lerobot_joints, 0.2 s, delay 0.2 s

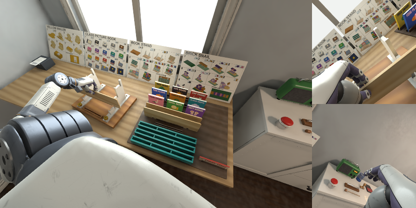R joints -29 64 31 130 36 -43 38, 501 -405 378, 53 0 -85, 85 0 53, 96, tips 15 -12 123, 21 106 124, 4 106 125, -13 107 122, -28 104 102. L joints -38 47 49 84 81 -51 -36, 320 689 162, 11 2 -99, -98 -15 -11, 0, tips 16 -38 124, 24 -54 125, 7 -53 125, -10 -42 56, -22 -42 51. Torso joints 807. Base. Head 37 52. Camera 110 45 751, 49 36 -79, 60 -80 0
{"right_j1.pos": -28.7, "right_j2.pos": 64.4, "right_j3.pos": 30.6, "right_j4.pos": 130.2, "right_j5.pos": 36.1, "right_j6.pos": -42.6, "right_j7.pos": 37.6, "right_grip.pos": 100, "right_thumb_x.pos": 15.0, "right_thumb_y.pos": -12.1, "right_thumb_z.pos": 123.0, "right_index_x.pos": 21.1, "right_index_y.pos": 105.7, "right_index_z.pos": 124.2, "right_middle_x.pos": 4.0, "right_middle_y.pos": 106.4, "right_middle_z.pos": 125.3, "right_ring_x.pos": -12.5, "right_ring_y.pos": 106.8, "right_ring_z.pos": 121.6, "right_little_x.pos": -28.1, "right_little_y.pos": 104.4, "right_little_z.pos": 102.2, "left_j1.pos": -37.9, "left_j2.pos": 46.7, "left_j3.pos": 48.7, "left_j4.pos": 84.3, "left_j5.pos": 81.0, "left_j6.pos": -50.6, "left_j7.pos": -36.1, "left_grip.pos": 0, "left_thumb_x.pos": 16.1, "left_thumb_y.pos": -38.3, "left_thumb_z.pos": 124.4, "left_index_x.pos": 24.3, "left_index_y.pos": -54.2, "left_index_z.pos": 124.9, "left_middle_x.pos": 6.7, "left_middle_y.pos": -53.2, "left_middle_z.pos": 125.1, "left_ring_x.pos": -10.4, "left_ring_y.pos": -42.5, "left_ring_z.pos": 56.0, "left_little_x.pos": -22.0, "left_little_y.pos": -42.0, "left_little_z.pos": 51.1, "t1.pos": 806.6, "forward.pos": 0.0, "left.pos": 0.0, "turn_left.pos": 0.0, "pan.pos": 36.5, "tilt.pos": 52.4}

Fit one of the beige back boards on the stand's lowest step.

{"right_j1.pos": -28.9, "right_j2.pos": 64.3, "right_j3.pos": 30.8, "right_j4.pos": 130.3, "right_j5.pos": 36.3, "right_j6.pos": -42.6, "right_j7.pos": 37.4, "right_grip.pos": 100, "right_thumb_x.pos": 14.9, "right_thumb_y.pos": -12.0, "right_thumb_z.pos": 123.1, "right_index_x.pos": 21.1, "right_index_y.pos": 105.6, "right_index_z.pos": 124.2, "right_middle_x.pos": 3.9, "right_middle_y.pos": 106.3, "right_middle_z.pos": 125.3, "right_ring_x.pos": -12.6, "right_ring_y.pos": 106.7, "right_ring_z.pos": 121.6, "right_little_x.pos": -28.1, "right_little_y.pos": 104.4, "right_little_z.pos": 102.2, "left_j1.pos": -36.3, "left_j2.pos": 49.6, "left_j3.pos": 45.8, "left_j4.pos": 82.0, "left_j5.pos": 81.0, "left_j6.pos": -51.7, "left_j7.pos": -37.4, "left_grip.pos": 0, "left_thumb_x.pos": 17.9, "left_thumb_y.pos": -60.7, "left_thumb_z.pos": 115.2, "left_index_x.pos": 20.9, "left_index_y.pos": -43.6, "left_index_z.pos": 120.3, "left_middle_x.pos": 5.3, "left_middle_y.pos": -41.4, "left_middle_z.pos": 118.7, "left_ring_x.pos": -10.6, "left_ring_y.pos": -42.7, "left_ring_z.pos": 55.7, "left_little_x.pos": -21.6, "left_little_y.pos": -42.1, "left_little_z.pos": 51.2, "t1.pos": 806.6, "forward.pos": -0.1, "left.pos": 0.1, "turn_left.pos": 0.0, "pan.pos": 36.5, "tilt.pos": 52.4}
